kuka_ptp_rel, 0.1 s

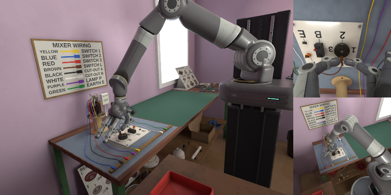R joints 51 50 -9 95 -3 33 -73, 375 -530 42, 1 -14 -99, 100 7 0, 9, tips 0 -17 158, 30 124 158, 0 15 160, -30 123 158. Torso joints 790. Base. Camera 865 135 424, -71 -66 -25, -67 74 -7

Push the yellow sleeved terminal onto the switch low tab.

GRIP(7.9)
SET_thumb({thumb_x 0.0, thumb_y 1.2, thumb_z 0.2})
